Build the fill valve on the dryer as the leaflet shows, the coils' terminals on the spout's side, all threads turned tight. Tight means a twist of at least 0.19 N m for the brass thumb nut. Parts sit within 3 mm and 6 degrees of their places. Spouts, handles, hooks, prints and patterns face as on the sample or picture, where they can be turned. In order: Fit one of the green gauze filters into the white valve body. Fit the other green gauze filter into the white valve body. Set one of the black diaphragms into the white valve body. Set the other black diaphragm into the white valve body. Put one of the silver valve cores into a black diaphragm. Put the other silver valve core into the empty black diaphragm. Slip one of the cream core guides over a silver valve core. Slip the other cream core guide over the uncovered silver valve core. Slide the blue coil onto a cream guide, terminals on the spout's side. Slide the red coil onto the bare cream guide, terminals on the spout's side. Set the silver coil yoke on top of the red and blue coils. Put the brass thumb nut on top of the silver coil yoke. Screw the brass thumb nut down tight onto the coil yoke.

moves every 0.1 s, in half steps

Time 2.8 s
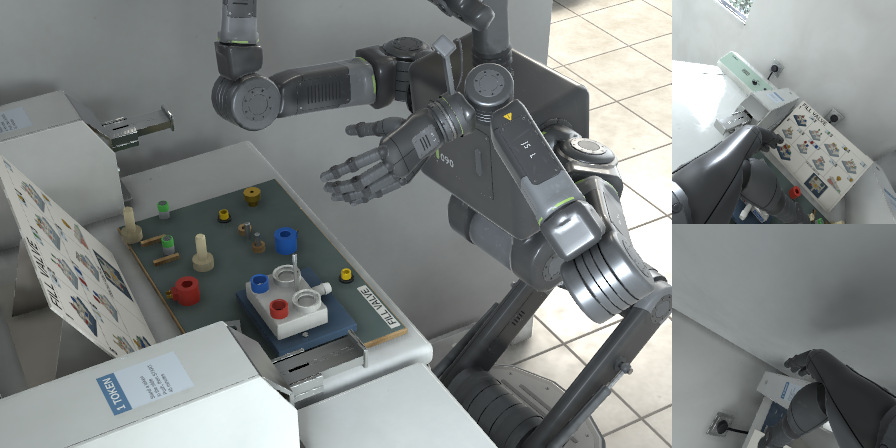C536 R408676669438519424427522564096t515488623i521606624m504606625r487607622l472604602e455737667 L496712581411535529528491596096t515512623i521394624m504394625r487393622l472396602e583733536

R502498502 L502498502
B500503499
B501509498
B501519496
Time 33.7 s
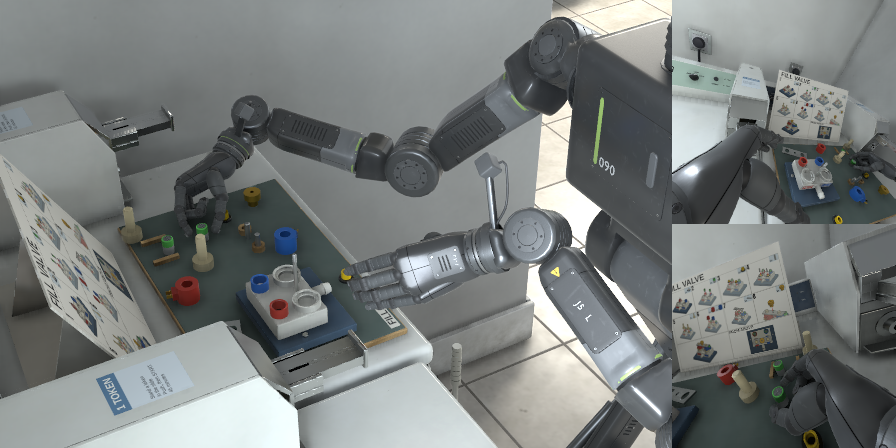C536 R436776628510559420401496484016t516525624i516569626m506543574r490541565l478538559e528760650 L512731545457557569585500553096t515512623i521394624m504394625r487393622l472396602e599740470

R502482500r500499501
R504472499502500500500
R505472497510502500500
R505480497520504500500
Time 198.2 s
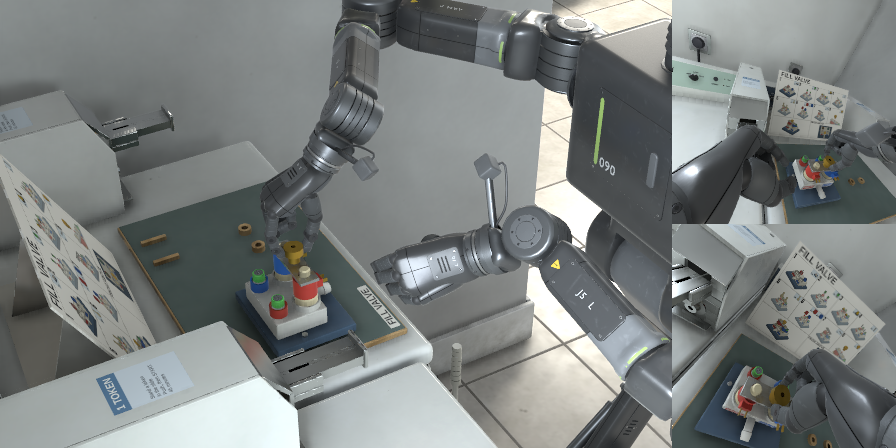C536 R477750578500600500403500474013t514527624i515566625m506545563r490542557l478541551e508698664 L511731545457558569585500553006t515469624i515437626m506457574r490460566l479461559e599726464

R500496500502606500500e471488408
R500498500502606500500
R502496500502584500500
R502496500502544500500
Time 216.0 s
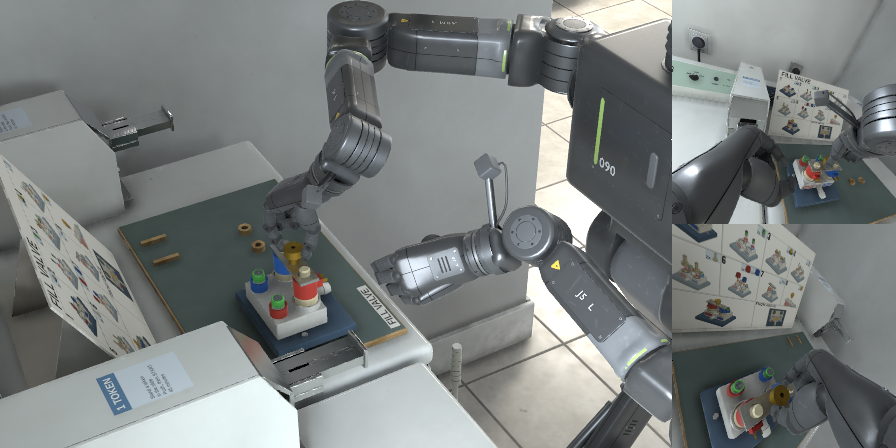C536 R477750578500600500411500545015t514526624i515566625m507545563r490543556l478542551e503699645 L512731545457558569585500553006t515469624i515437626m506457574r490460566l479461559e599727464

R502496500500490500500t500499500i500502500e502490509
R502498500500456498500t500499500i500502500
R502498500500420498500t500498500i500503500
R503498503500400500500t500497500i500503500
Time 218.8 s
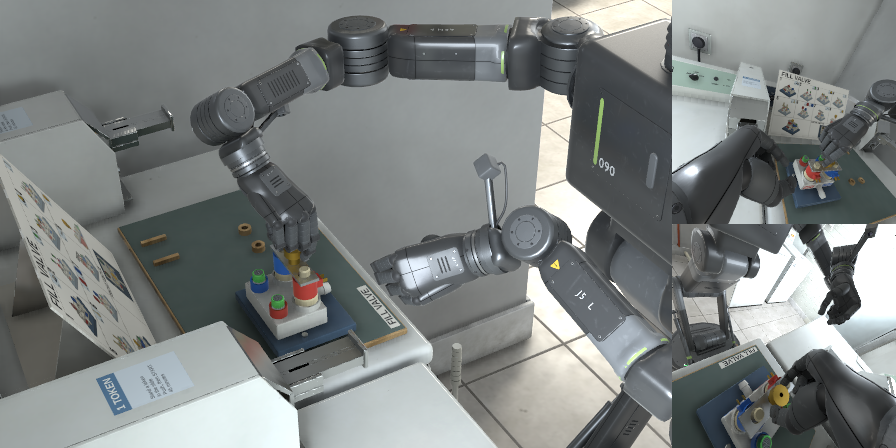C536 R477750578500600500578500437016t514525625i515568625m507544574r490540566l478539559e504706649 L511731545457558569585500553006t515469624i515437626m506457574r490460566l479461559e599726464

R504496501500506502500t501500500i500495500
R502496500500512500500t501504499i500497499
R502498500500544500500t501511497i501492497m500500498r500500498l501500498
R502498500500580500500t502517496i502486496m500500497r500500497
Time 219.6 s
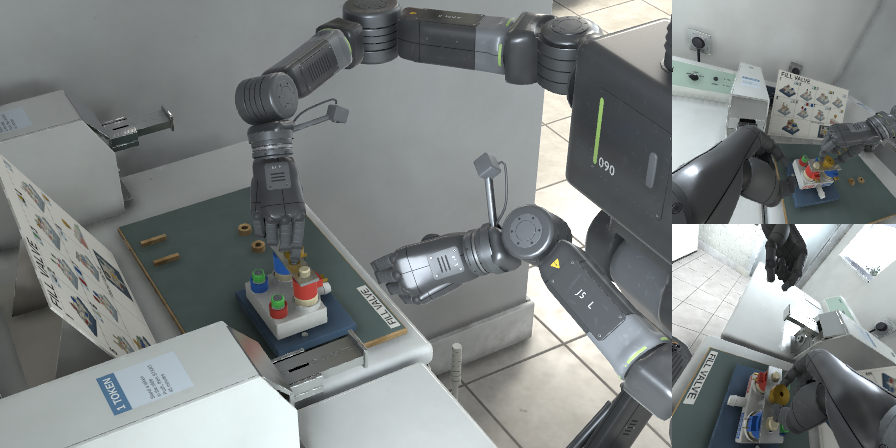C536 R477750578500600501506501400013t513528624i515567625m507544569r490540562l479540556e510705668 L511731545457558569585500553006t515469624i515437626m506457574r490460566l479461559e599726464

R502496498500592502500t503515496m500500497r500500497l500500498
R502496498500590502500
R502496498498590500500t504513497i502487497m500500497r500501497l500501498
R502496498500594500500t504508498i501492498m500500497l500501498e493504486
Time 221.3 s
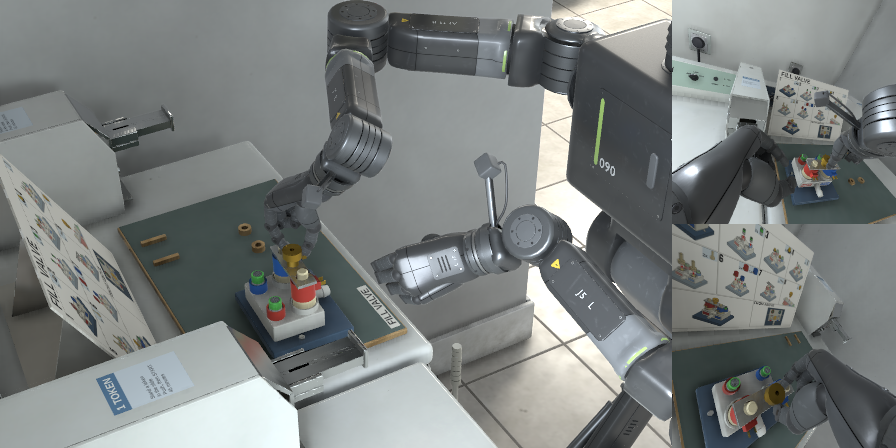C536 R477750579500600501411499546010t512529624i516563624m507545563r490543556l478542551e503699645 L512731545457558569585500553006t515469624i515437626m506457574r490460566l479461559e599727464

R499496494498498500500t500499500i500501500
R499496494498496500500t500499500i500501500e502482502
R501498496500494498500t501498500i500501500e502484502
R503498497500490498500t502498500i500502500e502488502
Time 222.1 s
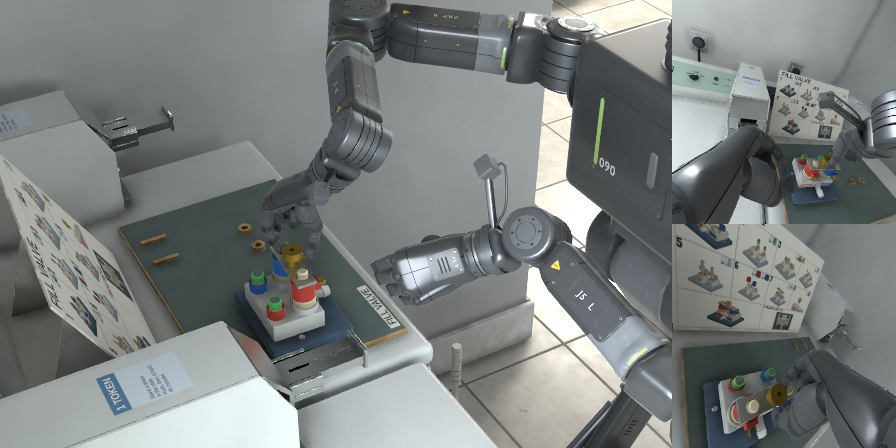C536 R477750578500600498407501536019t512523624i516569625m507545563r490543556l478542551e504696649 L511732545457558569585500553006t515469624i515437626m506457574r490460566l479461559e599726464

R501498504480478498500i500502500m500498507r500498506l500500503
R501498504476474499500t502499501m500498508r500500505l500499504
R501498504474472498500t502499501i500502501m499500506r500500503l501497504
R501500506472470498500m499500504r500500502l501498505
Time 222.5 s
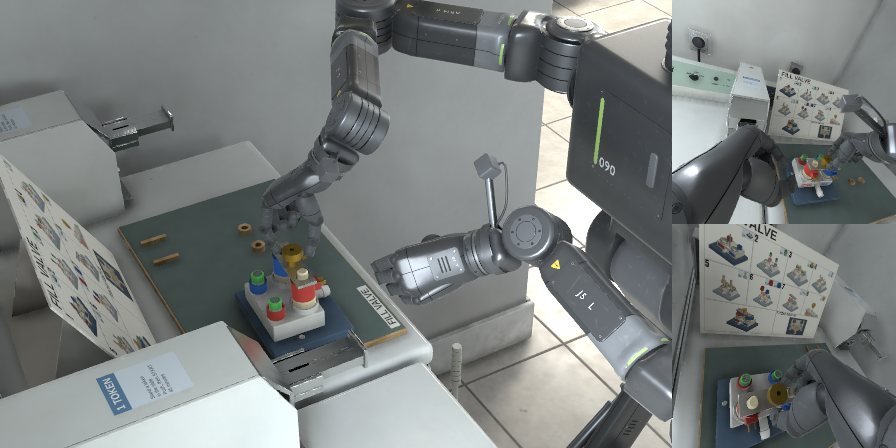C536 R477750578503598483402506519020t514522624i516571625m507543571r490541561l478540555e507698661 L512731545457558569585500553006t515469624i515437626m506457574r490460566l479461559e599726464

R501500506472470498500i499501500r500500502
R501500504472470498500m500500502r500500502
R501498504472472498500r500500502l500500502
R499500504471472500500r500500502
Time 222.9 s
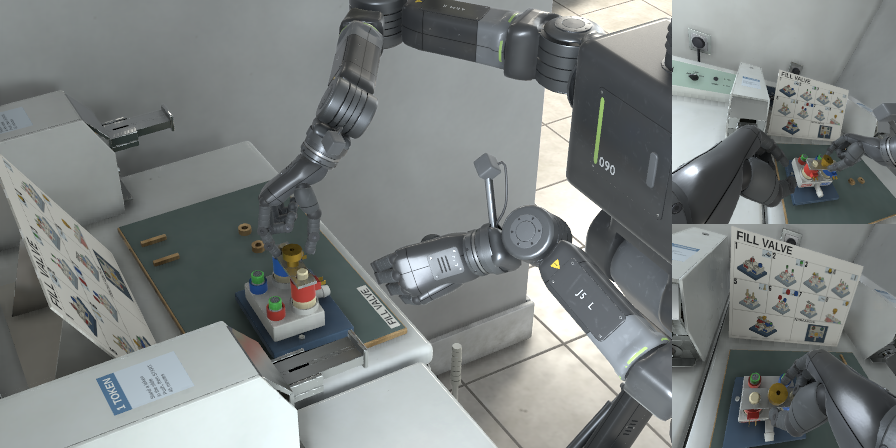C536 R477750578510593465401510497021t515522625i515572625m506543574r490541564l479539559e513702674 L511731545457558569585500553006t515469624i515437626m506457574r490460566l479461559e599726464

R499500504473472500500
R499500504474470498500r500499501
R502500502472470498500r500499501
R500500502472472498500
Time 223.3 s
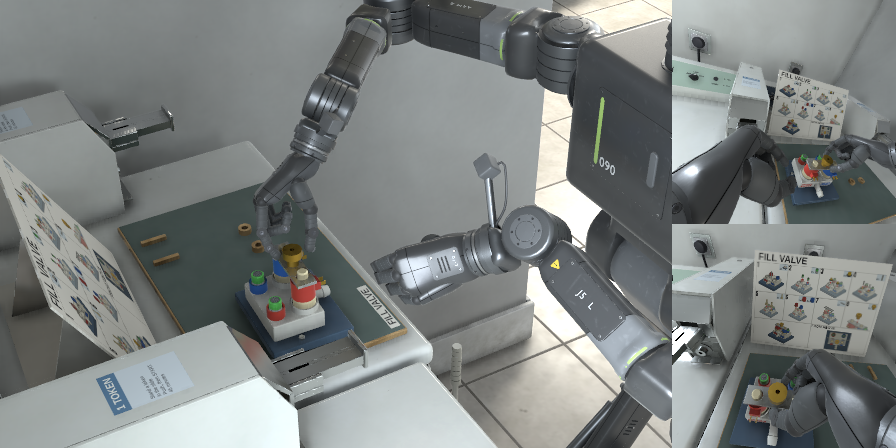C536 R477750579520585451404508475021t515522625i515572625m506543574r490540566l478539560e519705683 L511731545457558569585500553006t515469624i515437626m506457574r490460566l479461559e599726464

R500500502472472498500
R500500502474472498500
R500500502476474499500
R500498500482480500500
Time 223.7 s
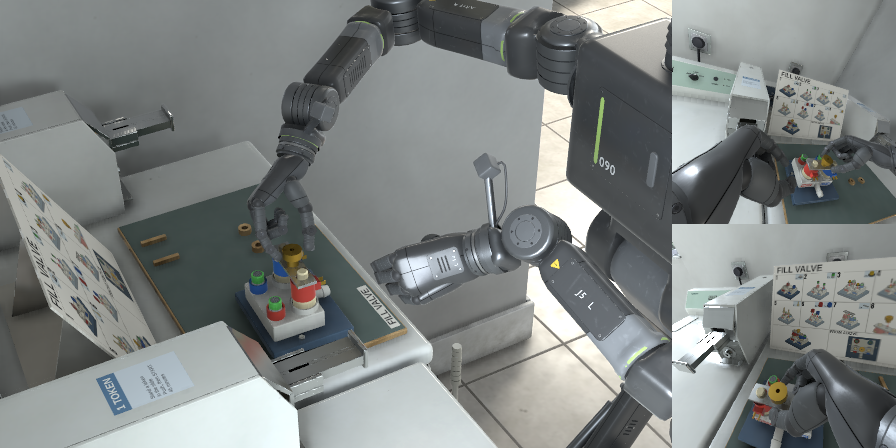C536 R476750579532575441410503456021t515522625i515572625m506543574r490540566l478539560e522707686 L511731545457558569585500553006t515469624i515437626m506457574r490460566l479461559e599726464

R500498500487486501500
R502498500492492500500
hold
hold
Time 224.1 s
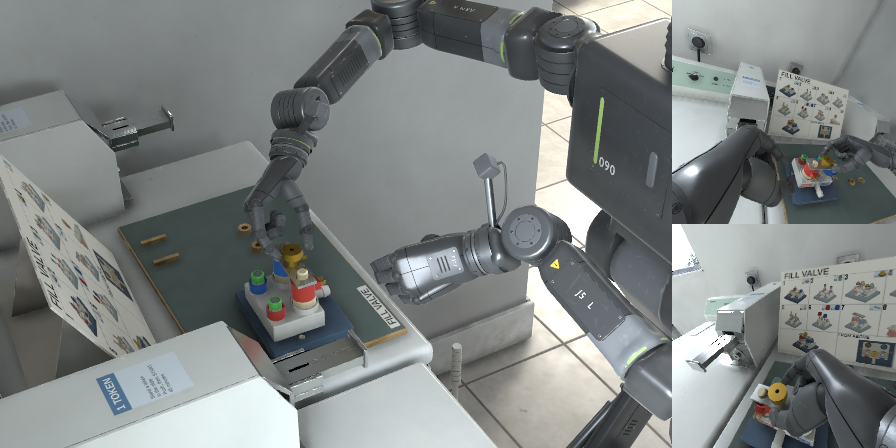C536 R476750579535571439414500450021t515522625i515572625m506543574r490540566l478539560e522709686 L511731545457558569585500553006t515469624i515437626m506457574r490460566l479461559e599726464

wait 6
R504496499
hold
hold
R504496493t500503500
R503496486500502500500t500506500i500496501
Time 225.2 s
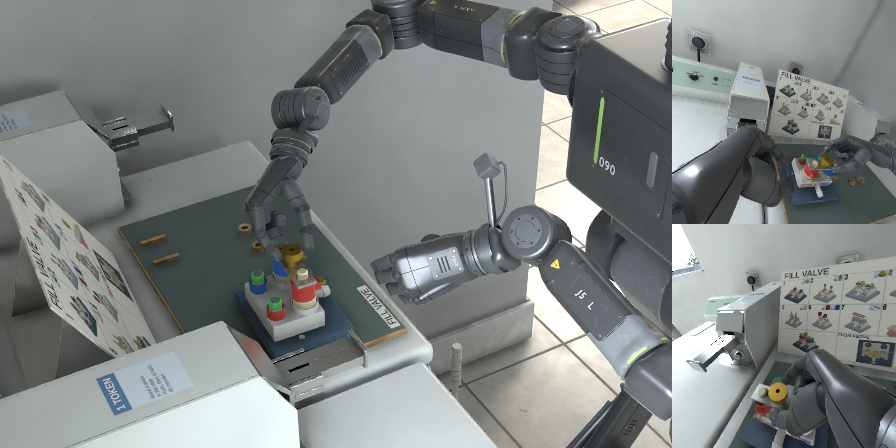C536 R476750579535571439413500450020t515522625i515572625m506543574r490540566l478539560e522709686 L511731545457558569585500553006t515469624i515437626m506457574r490460566l479461559e599726464

R503496488500504500500
R503498495500506500500t500505500i500495500
R504498499500506502500t501500500i500493500
R504496499500506502500i500493500
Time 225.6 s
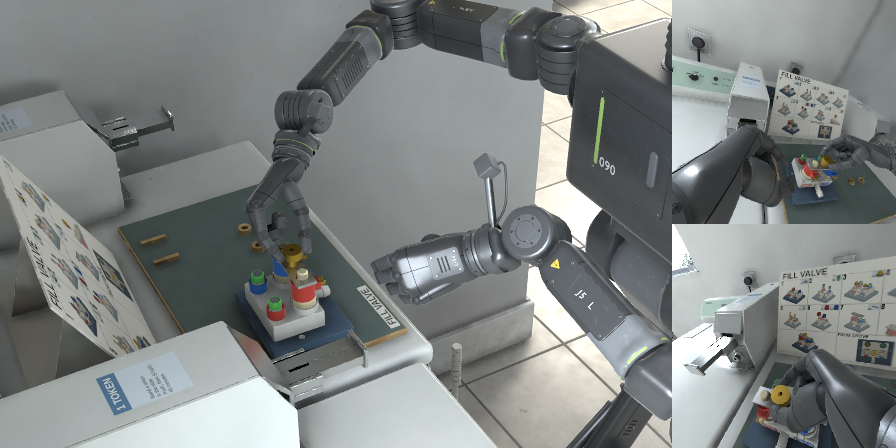C536 R476750577533571437412500453015t515526625i515568626m506543574r490540566l478539560e522709686 L511731545457558569585500553006t515469624i515437626m506457574r490460566l479461559e599726464

R502496498500506500500t501510497i501490497l501500499
R504498499500506500500t502527491i504476491m500500497r500501498l501500497
R506500501502516500500t504541482i507464481r500500497
R507498504502530500500t505543479i508461479m500500497
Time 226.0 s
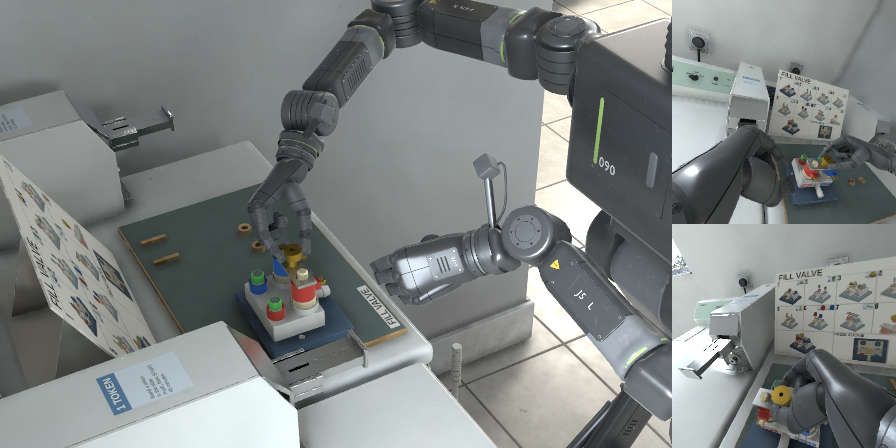C536 R476750577529571436409500458011t515528624i515565625m506543572r490541564l479539558e522708687 L511731545457558569585500553006t515469624i515437626m506457574r490460566l479461559e599726464

R507498504500536500500m500500497r500500497l501500497
R505498503500538500500t506541481m500500497r500500497
R505498505500538500500t508539481m500500497
R503498505500540500500t509538482i507459478m500500497r500500497l500500498
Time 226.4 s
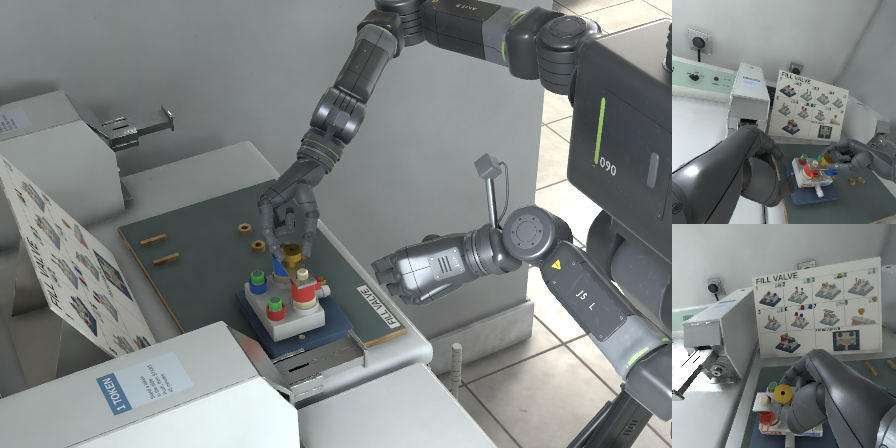C536 R477750577513571431402500482009t512531623i516567626m506543568r490540561l480539555e524709688 L512731545457558569585500553006t515469624i515437626m506457574r490460566l479461559e599726464

R503498505500540500500
R503498505500538502500m500500497r500501497l500501498e490508488
R503498507500526502500
R501496506
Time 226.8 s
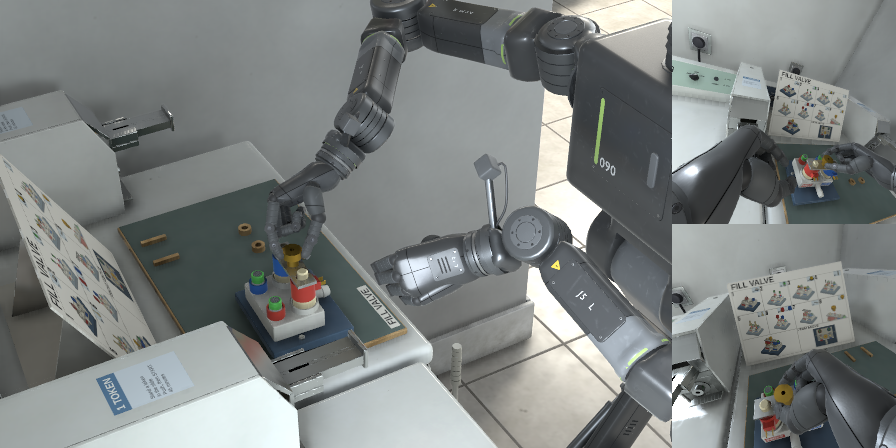C536 R477750576497571429400500504009t511531623i517567626m506544565r490541558l479540553e522710686 L511732545457558569585500553006t515469624i515437626m506457574r490460566l479461559e599726464

Rt511538482m500501498r499501498l500501499
hold
hold
R498496508502500502500t506520493i502477492
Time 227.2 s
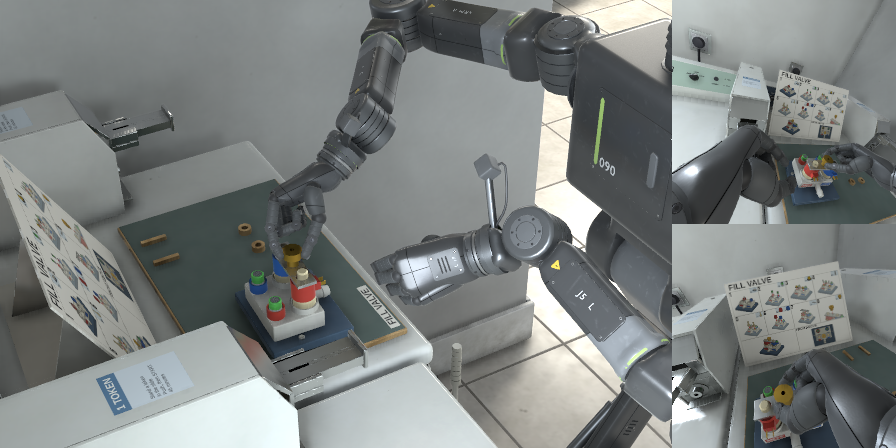C536 R477750576497571429400500505010t511531623i517567626m506544563r490541556l479541551e522710686 L511731545457558569585500553006t515469624i515437626m506457574r490460566l479461559e599726464

Rt499500500i500499500m500499501r501500501l500499501
R499496506500498500500t499499500i500501500
R501498504500496500500t499500500i500502500
R500498502500492500500t500500499
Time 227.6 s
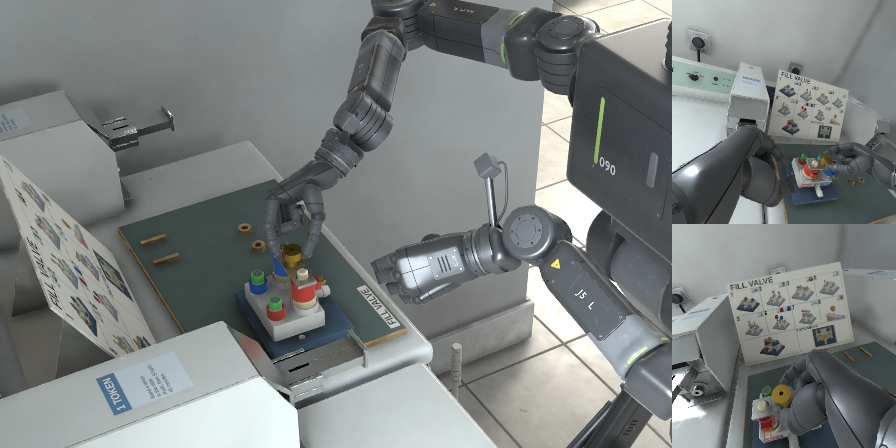C536 R477750577498571429400500502014t511527624i516570626m506543564r491541557l478540552e523710687 L511731545457558569585500553006t515469624i515437626m506457574r490460566l479461559e599726464

R500496502502490500500t500499499i501502499
R500484508500492500500t501491500i500507500m500500504r499499502l501500502
R502470517t503483501i499513500m500500506r499500504l500500503
R506448528m500500506r500499503l500499503
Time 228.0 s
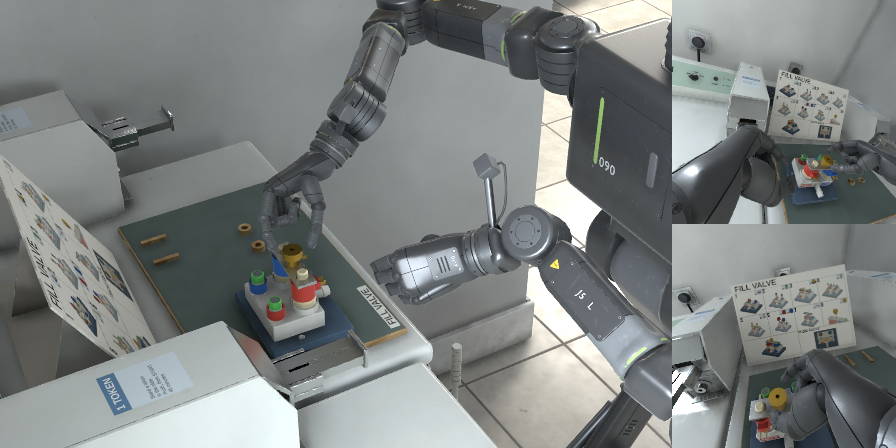C536 R477746580502571429400500498030t513516624i516579626m506543569r490541560l478540555e524709689 L511731545457558569585500553006t515469624i515437626m506457574r490460566l479461559e599726464

R506434536t503491500m500500506r500500502l500500502
R507428541t501498500r500500502l500500502
R506430536m500500503r500500502
R506444528r500500502l500500502
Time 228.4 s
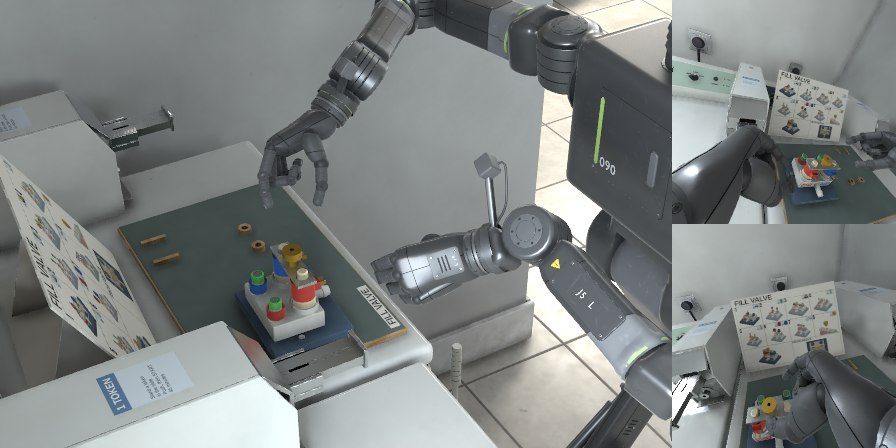C536 R478732588501571429400500498037t515511624i516583626m506543574r490541563l478540557e530704695 L512731545457558569585500553006t515469624i515437626m506457574r490460566l479461559e599726464

R504460519r500500502
R502480509r500500502l501500502
R502490502r500500502
Rr500500502
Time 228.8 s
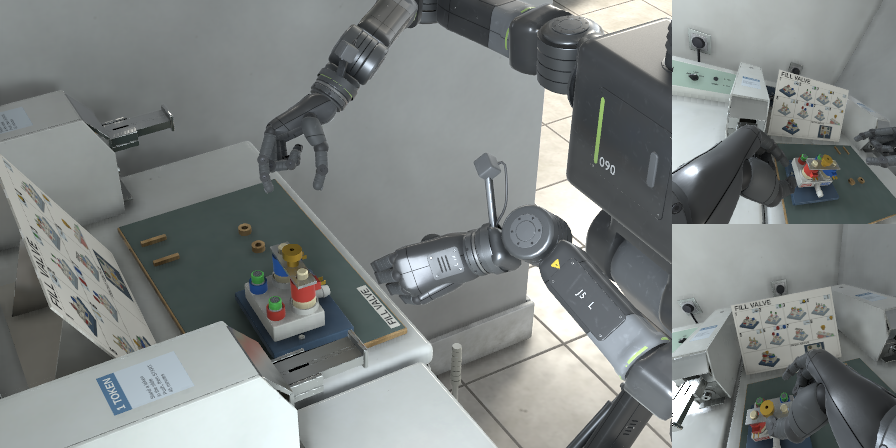C536 R478729590502571429400500498037t515511624i516583626m506543574r490541565l479540559e533703697 L511731545457558569585500553006t515469624i515437626m506457574r490460566l479461559e599726464

hold
hold
hold
hold
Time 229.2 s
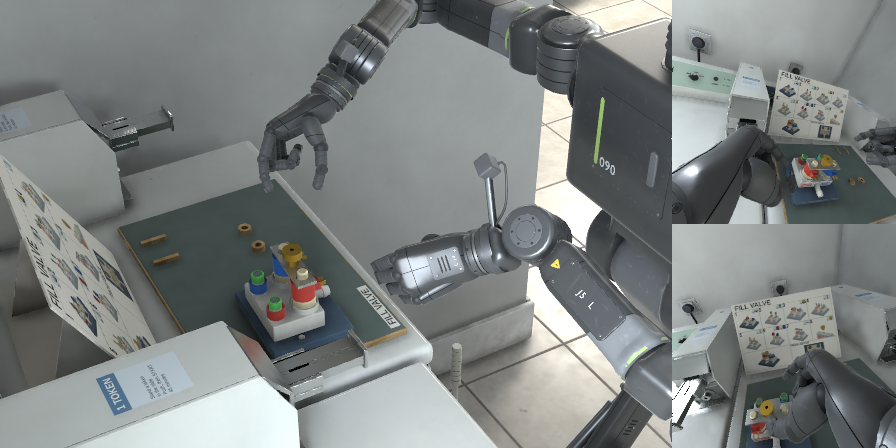C536 R478729590502571429400500498037t515511624i516583626m506543574r490541566l479540559e533703697 L511731545457558569585500553006t515469624i515437626m506457574r490460566l479461559e599726464

hold
hold
hold
hold
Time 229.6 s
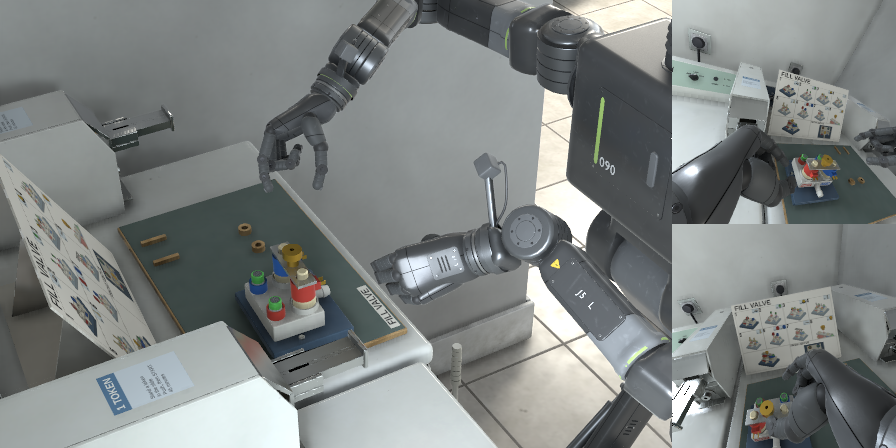C536 R478729590502571429400500498037t515511624i516583626m506543574r490541566l479540559e533703697 L511731545457558569585500553006t515469624i515437626m506457574r490460566l479461559e599726464

done
